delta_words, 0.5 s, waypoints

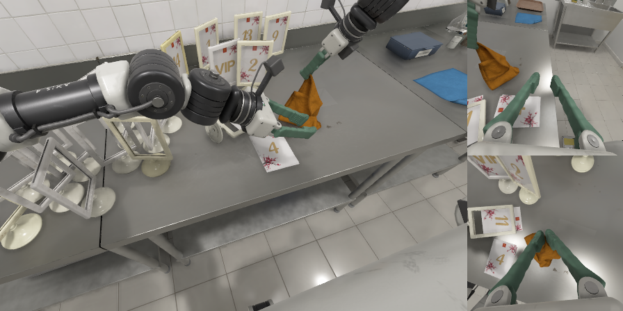R 232 365 588, -31 89 33, 72 -1 69, 3. L 165 342 333, 86 47 19, 21 0 -98, 26. Camera 515, 0 81 58, 100 0 0

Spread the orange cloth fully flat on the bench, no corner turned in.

R right 12 up 91 near 47 tipaway 7 cw 2 tipleft 6 open 2 L down 1 away 1
